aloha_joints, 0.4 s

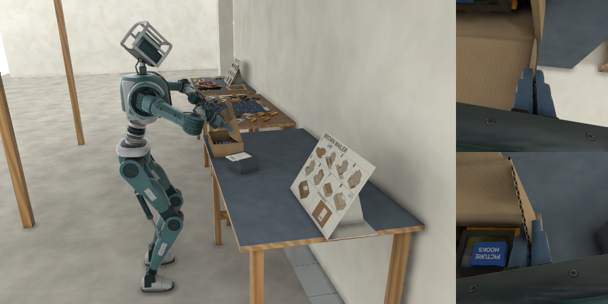R joints 71 47 -88 132 22 -75 75, 475 -111 980, 78 17 -61, 26 -96 5, 2. L joints 74 52 -92 135 21 -77 79, 462 141 979, 79 -12 -61, 20 98 6, 2. Torso joints 410. Base. Camera 196 -2062 1567, 13 93 -34, 99 -14 -2
[1.300, 0.907, -1.611, 2.364, 0.359, -1.337, 1.383, 0.02, 1.240, 0.829, -1.528, 2.297, 0.377, -1.310, 1.303, 0.02, 0.410, 0.000, 0.000, 0.000]

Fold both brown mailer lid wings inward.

[1.184, 0.664, -1.652, 2.332, 0.078, -1.738, 1.720, 0.00, 1.109, 0.608, -1.560, 2.275, 0.057, -1.681, 1.624, 0.00, 0.408, 0.000, 0.000, 0.000]
